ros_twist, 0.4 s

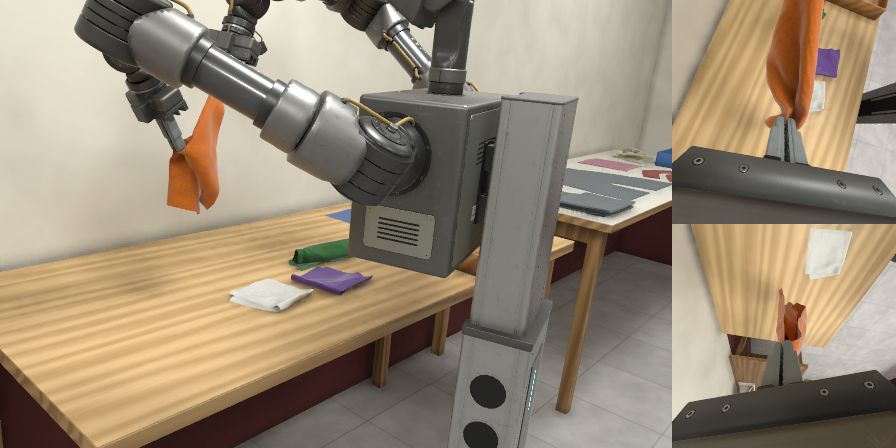R 542 -3 1232, 6 38 -92, -99 -12 -11, 2. L 541 127 1135, -8 -49 -87, -98 17 0, 3. Base. Camera -280 1061 1346, 42 -86 -28, -89 -46 7

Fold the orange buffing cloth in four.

right_twist: {linear: {x: 0.001, y: 0.000, z: 0.005}, angular: {x: -0.01, y: -0.02, z: -0.01}}
right_gripper: {position: 0.005}
left_twist: {linear: {x: 0.000, y: 0.000, z: 0.000}, angular: {x: 0.00, y: 0.00, z: 0.00}}
left_gripper: {position: 0.001}
cmd_vel: {linear: {x: 0.000, y: 0.000}, angular: {z: 0.000}}
